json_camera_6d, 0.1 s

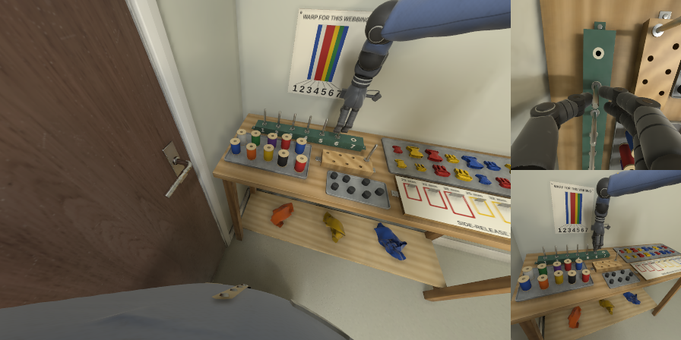R 362 -187 753, -1 63 77, -30 74 -61, 13, tips 0 -16 176, 15 13 176, -15 25 178. Base. Camera 541, 0 -65 -76
{"arm": {"position": [0.362, -0.187, 0.753], "rotation": [0.953, 0.241, -0.183, -0.303, 0.735, -0.607], "gripper": 0.013, "thumb": [0.000, -0.016, 0.176], "index": [0.015, 0.013, 0.176], "middle": [-0.015, 0.025, 0.178]}, "base": [0.000, 0.000, 0.000]}

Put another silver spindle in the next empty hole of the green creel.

{"arm": {"position": [0.362, -0.201, 0.737], "rotation": [0.953, 0.242, -0.183, -0.303, 0.735, -0.607], "gripper": 0.033, "thumb": [0.000, -0.028, 0.176], "index": [0.015, 0.025, 0.177], "middle": [-0.015, 0.031, 0.178]}, "base": [0.000, 0.000, 0.000]}
